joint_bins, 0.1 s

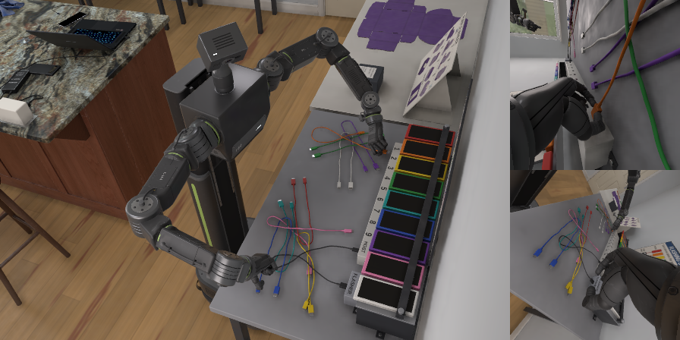R joints 112 78 -112 81 135 -80 -110, 478 -420 196, 34 7 -94, -21 98 0, 15, tips 14 20 90, 14 59 92, 5 36 63, -8 34 55, -18 33 50. L joints 67 84 -99 104 146 -20 -137, 477 351 21, 67 3 -74, -4 100 0, 5, tips 14 -27 91, 16 -51 91, 6 -38 52, -9 -36 46, -19 -36 42. Torso joints 741. Base. Camera 984 -962 1370, -47 52 -71, 81 57 -11

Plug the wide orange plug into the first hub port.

128 128 128 128 128 128 128 48 128 128 128 128 128 128 128 128 128 128 128 128 128 128 128 128 128 128 128 128 128 128 0 128 128 128 128 128 128 128 128 128 128 128 128 128 128 128 128 128 128 128
